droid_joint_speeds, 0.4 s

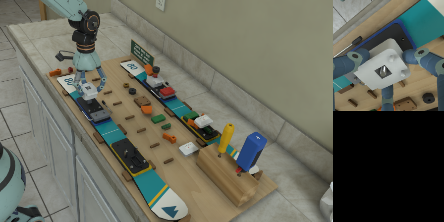R joints -15 6 122 -7 46 -5, 357 88 99, 0 -5 -100, 90 43 -2, 52, tips 0 -37 146, 27 14 146, -31 16 146. Torso joints 279. Base. Camera -25 -763 750, 53 58 -62, 80 -59 13

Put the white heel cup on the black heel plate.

[0.01, 0.07, 0.04, -0.01, -0.11, 0.01, 0.74, 0.000, 0.000, 0.000, 0.000, 0.000, 0.000, 0.000, 0.000, 0.000, 0.000, 0.000, 0.000, 0.000]
